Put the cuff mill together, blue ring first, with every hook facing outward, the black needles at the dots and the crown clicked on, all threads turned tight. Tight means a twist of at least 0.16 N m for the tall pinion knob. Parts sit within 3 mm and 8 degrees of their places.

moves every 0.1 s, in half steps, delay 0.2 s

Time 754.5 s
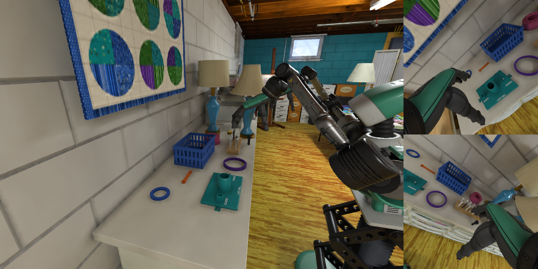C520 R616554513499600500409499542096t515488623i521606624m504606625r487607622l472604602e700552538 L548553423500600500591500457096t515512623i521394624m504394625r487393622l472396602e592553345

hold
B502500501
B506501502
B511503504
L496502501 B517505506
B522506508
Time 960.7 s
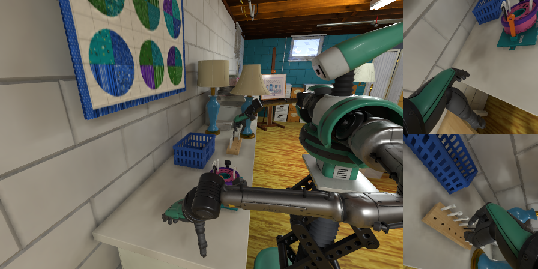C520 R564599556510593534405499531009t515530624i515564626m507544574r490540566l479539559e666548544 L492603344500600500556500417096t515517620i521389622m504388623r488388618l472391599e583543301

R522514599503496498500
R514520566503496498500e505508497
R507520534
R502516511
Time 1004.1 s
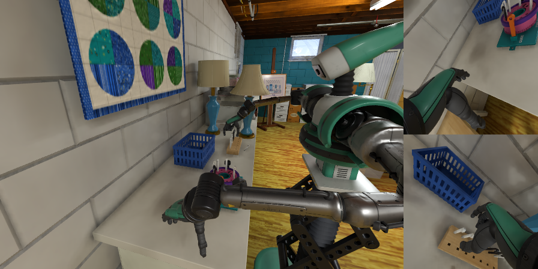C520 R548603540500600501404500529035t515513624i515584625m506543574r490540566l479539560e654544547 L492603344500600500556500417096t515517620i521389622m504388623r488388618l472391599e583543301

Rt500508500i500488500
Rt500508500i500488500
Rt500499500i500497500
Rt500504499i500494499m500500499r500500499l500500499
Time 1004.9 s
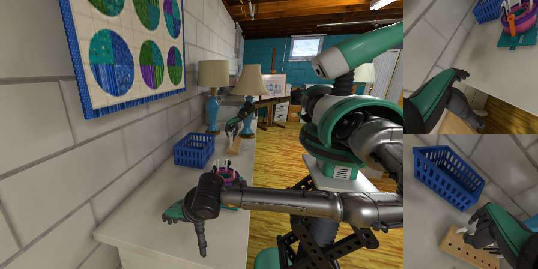C520 R548604540500600501404499529012t515527624i515565626m506544574r490540566l479539559e654544547 L492603344500600500556500417096t515517620i521389622m504388623r488388618l472391599e583543301

R498518501t500499500i500499500r501500500
R499528503t500501500i500499500
R499524503498500501500t501505499i501495499m500500498r500500499l501500499
R500516500t500502500i500501500m500500499r499500500l501500500
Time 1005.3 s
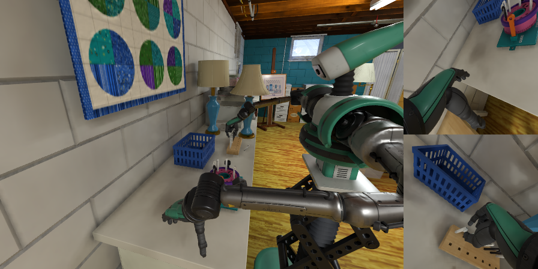C520 R548607540500600501404500529010t515529624i515563625m506543575r490540566l478539560e653544548 L492603344500600500556500417096t515517620i521389622m504388623r488388618l472391599e583543301

R500508500
Rm500500501
hold
Rr501500500
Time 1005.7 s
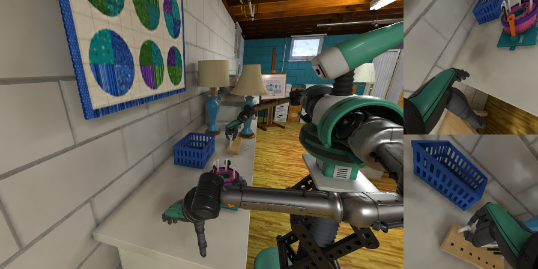C520 R548610540499600501404499529007t515531624i516562625m506544574r490540566l479539559e653544548 L492603344500600500556500417096t515517620i521389622m504388623r488388618l472391599e583543301

Rt500503500i500496500
Rt500505500i500495500
Ri501495500
Rt500504500i501495500
Rt500501499i500497499
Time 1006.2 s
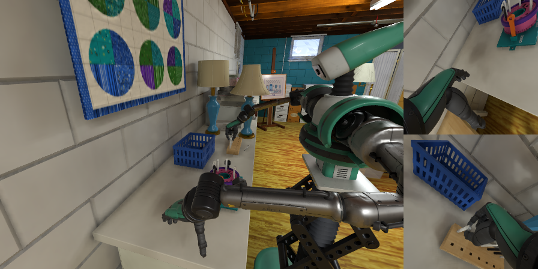C520 R548610540499600501404499529002t515534624i516559626m506544574r490540566l479539560e653544548 L492603344500600500556500417096t515517620i521389622m504388623r488388618l472391599e583543301

Rt501506498i501493497m500500498r500500499l500500499
Rt501511496i502490496m500500497r500500497l500500497
Rt501512496i502490496m500500497
Rm500500497r500500497l501500497
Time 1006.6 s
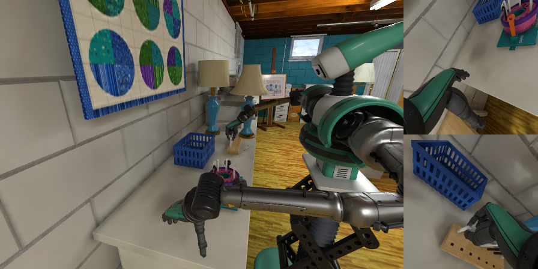C520 R548610540499600501404499529001t515534624i516557625m506544573r491540565l479539558e653544548 L492603344500600500556500417096t515517620i521389622m504388623r488388618l472391599e583543301

Rm500500497r500500497
Rm500500497l500500498
Rm500500497r499500497l500500498
R500494500
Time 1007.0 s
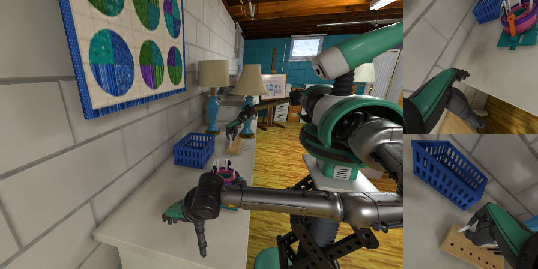C520 R548610540499600501404499529000t515535624i516557625m506544569r491540561l479540555e653544548 L492603344500600500556500417096t515517620i521389622m504388623r488388618l472391599e583543301

R500478500m500500497r500501497l500501498
R500456500
R500438500t502511497m500500497r500501498l500501498
R500420500
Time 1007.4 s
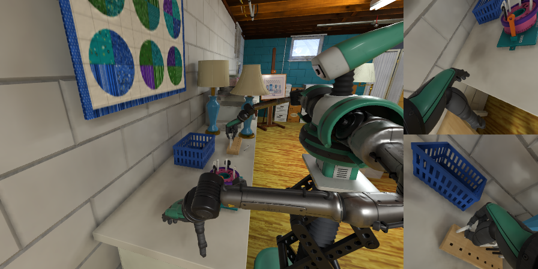C520 R548605540499600501404499529000t515535624i516557625m506544566r490541558l479540553e654544547 L492603344500600500556500417096t515517620i521389622m504388623r488388618l472391599e583543301

R500394500
R498372494m500501498r500501499l500501499
R495364482502504499500
R492370464502510499500
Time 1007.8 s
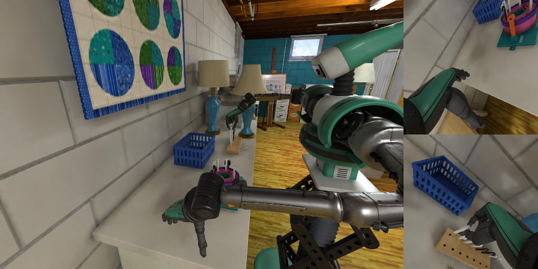C520 R548580539499600501404499529001t516535624i516558625m507545563r490541557l478541551e655542547 L492603344500600500556500417096t515517620i521389622m504388623r488388618l472391599e583543301

R487392436499518498500r499501499e445468504 Le499500498
R482418408499526498500e426460502
R478450384500532500500e410454496
R477478368500536500500e390450486
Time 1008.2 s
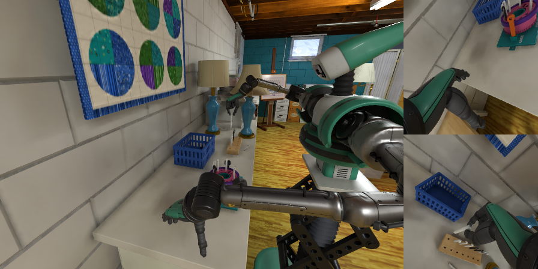C520 R545560524499600500410499543001t516536624i516558625m507545562r490542556l478542551e644536548 L492603344500600500556500417096t515517620i521389622m504388623r488388618l472391599e583543301

R475492362501540502500e373446471
R475498359501540502500e364446455
R475500359500540500500e357452434
R475500359500538500500e367436410
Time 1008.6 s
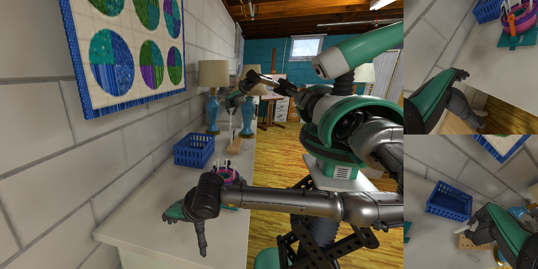C520 R540558499499600501423498564001t516536624i516558625m507545562r490542556l478542551e619525542 L492603344500600500556500417096t515517620i521389622m504388623r488388618l472391599e583543301

R475502359500538500500e389410385
R477500361500540500500e412398362
R477500361501540502500e431404344
R477500361501540502500e441436337
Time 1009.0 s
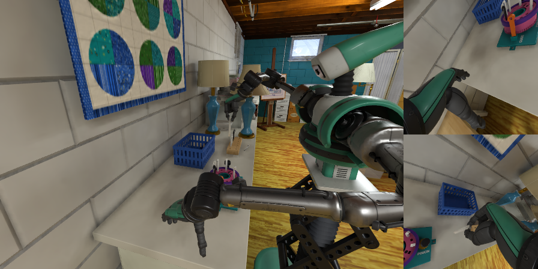C520 R535558470499600502444498583001t516536624i516558625m507545562r490542556l478542551e595508519 L492603344500600500556500417096t515517620i521389622m504388623r488388618l472391599e583543301

R477504361499538503500
R477520365499536503500e434532359
R480546380498532501500e434570380
R483574402498526501500e445588402
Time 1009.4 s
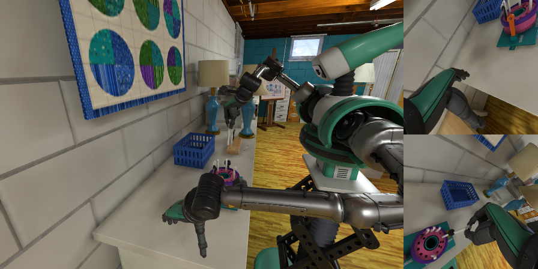C520 R530559441498600503470496595001t516536624i516558625m507545562r490542556l478542551e581503486 L492603344500600500556500417096t515517620i521389622m504388623r488388618l472391599e583543301

R489600432500518500500e457598435
R495606457499512503500e468590457
R498592480e480572485
R498566494e486556497
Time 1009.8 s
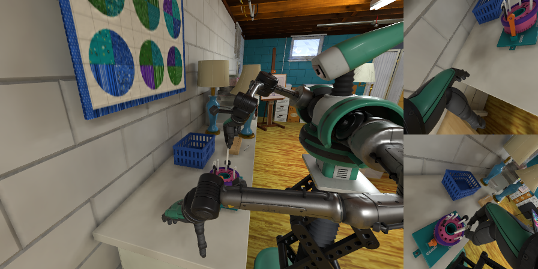C520 R527581424499600504486496599001t516536624i516558625m507545562r490542556l478542551e572522470 L492604344500600500556500417096t515517620i521389622m504388623r488388618l472391599e583543301

R500540500e492534503
R501520502e496516501
R501506502500500500500
hold
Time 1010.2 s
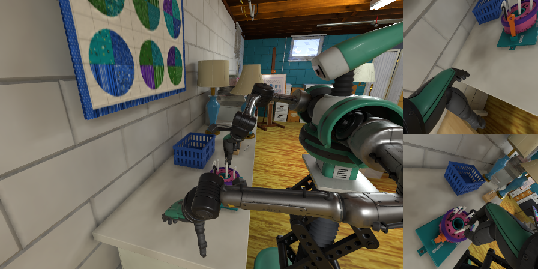C520 R526588424498600503486496599001t516536624i516558625m507545562r490542556l478542551e570530470 L492603344500600500556500417096t515517620i521389622m504388623r488388618l472391599e583543301

hold
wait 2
R502504499499502498500
R502510496498504497500
R501514497
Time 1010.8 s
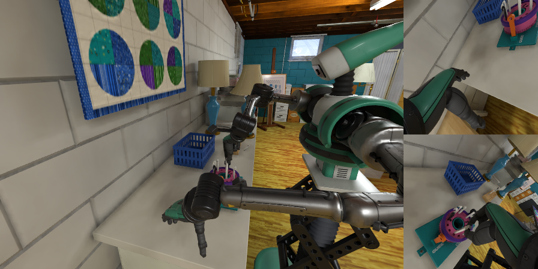C520 R527589424499600503487497599001t516536624i516558625m507545562r490542556l478542551e570530470 L492603344500600500556500417096t515517620i521389622m504388623r488388618l472391599e583543301

R500512500e498518501
R500510500
R500508500
R500504500
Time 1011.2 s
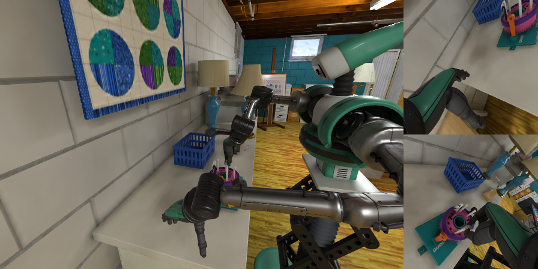C520 R527592423500600502488498599001t516536624i516558625m507545562r490542556l478542551e569533470 L492603344500600500556500417096t515517620i521389622m504388623r488388618l472391599e583543301

hold
hold
R501514502
R501530502e497530502
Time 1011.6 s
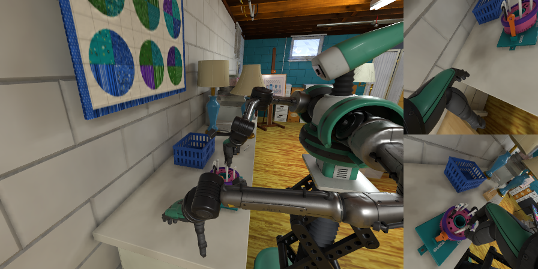C520 R527592423500600503488498599001t516536624i516558625m507545562r490542556l478542551e569534470 L492603344500600500556500417096t515517620i521389622m504388623r488388618l472391599e583543301

R500538500e498538504
R500536500
R500526500
R502516499
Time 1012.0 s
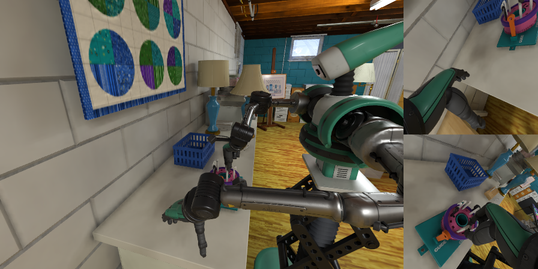C520 R527599424500600503488498599001t516536624i516558625m507545562r490542556l478542551e569540470 L492603344500600500556500417096t515517620i521389622m504388623r488388618l472391599e583543301

Rt503511497i501490497r500501500
hold
hold
hold
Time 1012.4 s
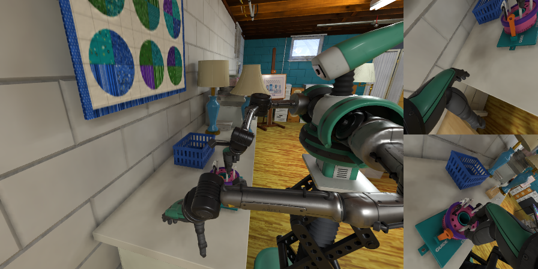C520 R527602424500600503488497599000t517536624i516558625m507545562r490543556l478542551e569541470 L492603344500600500556500417096t515517620i521389622m504388623r488388618l472391599e583543301

Rt500507497i501492497
R500498500t500502499i500497499
Rt500499500i500501500
R500494500t500499500
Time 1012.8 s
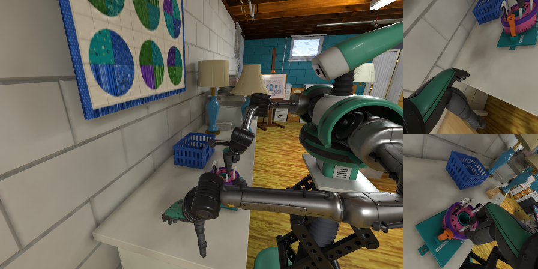C520 R527601424500600503488497599001t517535624i516558625m507545562r490543556l478542551e569541470 L492603344500600500556500417096t515517620i521389622m504388623r488388618l472391599e583543301

R501476502t500499500i500502500
R501456504t500498500i499502500e502472511
R504450519500494500500t500498500i499503500e502462528
R507458539500488500500t500498500m500500502r500499502l500499501e502462549
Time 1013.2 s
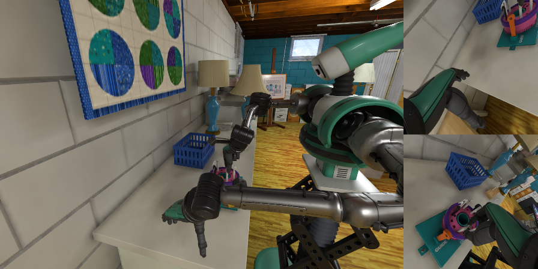C520 R527597424500600502488498599004t517534624i516561625m507545562r490543556l478542551e569538470 L492603344500600500556500417096t515517620i521389622m504388623r488388618l472391599e583543301

R514478573499482498500t499498500m500499507r500500504l501497503e506466586
R518496604499474498500m500499505r500499504l500499504e519448608
R522504631500468500500t499499500m500499507r500497504l500499503e539428626
R527506642500464500500m500500505r500498504l500501504e555442637
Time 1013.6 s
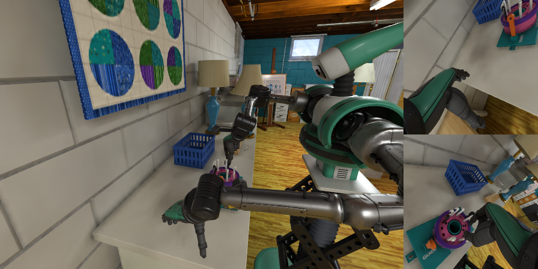C520 R529591438500600502474498597008t516531624i515563626m507544567r490542559l478540554e571529487 L492603344500600500556500417096t515517620i521389622m504388623r488388618l472391599e583543301

R530506645499462498500m500500505r500498504l501499504e572466643
R531508647501460497500r500500502l501499504e590486644
R528506646501462497500m499500502r500500502e608508642
R528506646499462498500e628522633
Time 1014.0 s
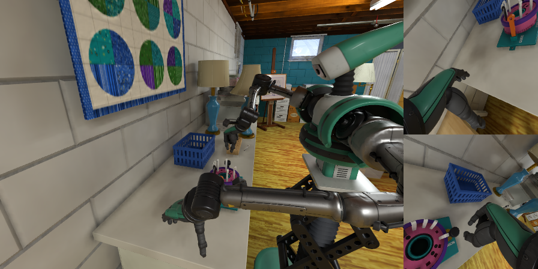C520 R536593471499600501446498584008t516531624i515563626m507543573r490540564l479539559e586520517 L492603344500600500556500417096t515517620i521389622m504388623r488388618l472391599e583543301

R526506647500462500500m500500501r500500502e650526618
R529506648500462500500e664534596
R529506648500462500500e669552573
R526504647500462500500
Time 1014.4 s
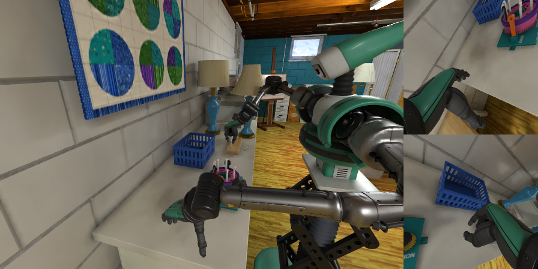C520 R541595498500600501427499568008t516531624i515563626m506543574r490540566l479539560e616526542 L492604344500600500556500417096t515517620i521389622m504388623r488388618l472391599e583543301

R526506647500462500500
R528508646502462499500
R526510636503464501500
R521516619501468502500
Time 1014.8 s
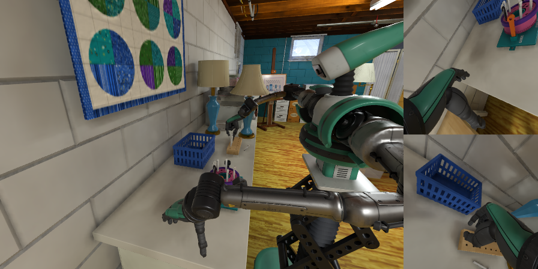C520 R547596529500600500411500545008t516531624i515563626m507543574r490540566l479539560e648539548 L492603344500600500556500417096t515517620i521389622m504388623r488388618l472391599e583543301

R516526584500478500500
R510534549502488499500
R503530522502494499500
R500520507
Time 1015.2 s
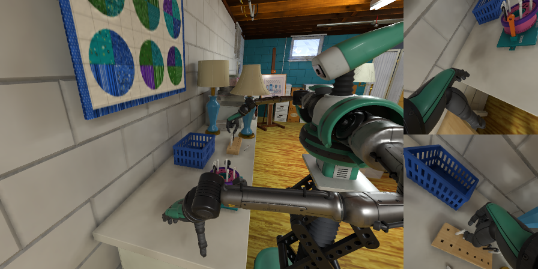C520 R551602548500600500404500529008t516531624i515563626m507543574r490540566l479539560e658544547 L492603344500600500556500417096t515517620i521389622m504388623r488388618l472391599e583543301

R500508500
hold
hold
hold
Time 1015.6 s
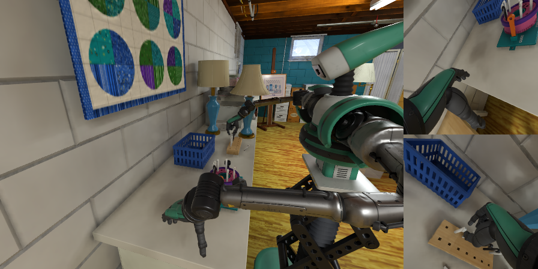C520 R551604548500600501404500529008t516531624i515563626m507543574r490540566l479539560e658544547 L492603344500600500556500417096t515517620i521389622m504388623r488388618l472391599e583543301

hold
R501516497
R501528497
R501528497
R500518500
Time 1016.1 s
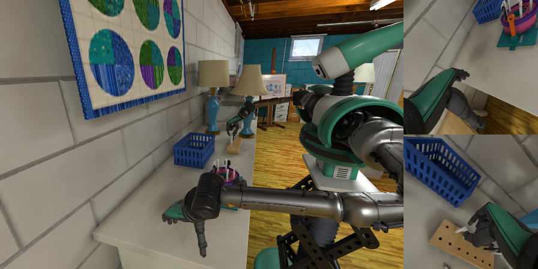C520 R551607548500600500404500529008t516531624i515563626m507543574r490540566l479539560e657544547 L492603344500600500556500417096t515517620i521389622m504388623r488388618l472391599e583543301

R500510500
hold
hold
hold
